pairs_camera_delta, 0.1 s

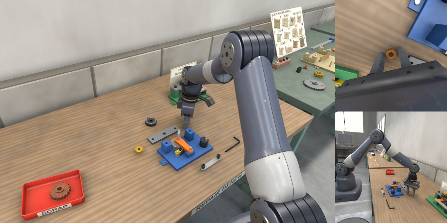R 80 48 1001, -5 80 59, -21 57 -79, 37. Base. Camera 641, 5 -80 -59

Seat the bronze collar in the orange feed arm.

position x=+0 y=+0 z=+0 grip=-34 | base forward=+0 left=+0 turn_left=+0.0
